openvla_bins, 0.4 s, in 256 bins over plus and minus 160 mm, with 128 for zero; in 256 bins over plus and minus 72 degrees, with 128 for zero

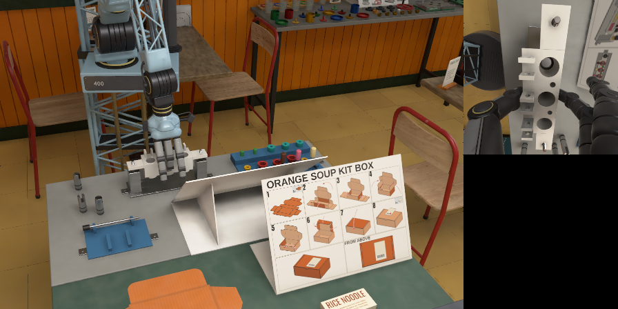R -215 15 1580, -1 83 56, 33 53 -78, 53, tips 0 -40 175, 30 95 176, 0 37 178, -30 95 176. Base. Camera 1786, 3 -83 -55

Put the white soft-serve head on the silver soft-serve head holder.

128 134 132 128 128 128 65 128 128 128 128 128 128 128 128 128 128 128 128 128 128 128
